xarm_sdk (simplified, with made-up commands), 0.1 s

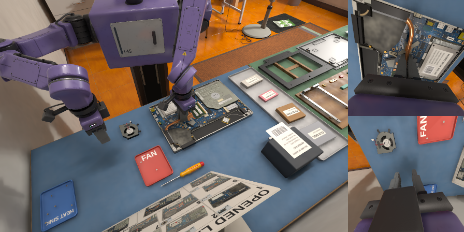R 517 -131 924, 0 0 -100, 92 39 0, 32. L 410 136 825, 2 0 -100, -90 -44 -1, 7. Base. Camera 848 76 1390, -62 4 -78, 11 99 -4
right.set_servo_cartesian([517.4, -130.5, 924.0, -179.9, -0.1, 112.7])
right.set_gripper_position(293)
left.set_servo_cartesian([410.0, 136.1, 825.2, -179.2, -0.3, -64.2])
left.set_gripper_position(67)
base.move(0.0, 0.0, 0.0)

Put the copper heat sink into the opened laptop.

right.set_servo_cartesian([519.8, -129.9, 923.0, -179.7, -0.1, 112.7])
left.set_servo_cartesian([409.4, 136.7, 819.1, -179.5, -0.3, -64.3])
left.set_gripper_position(43)
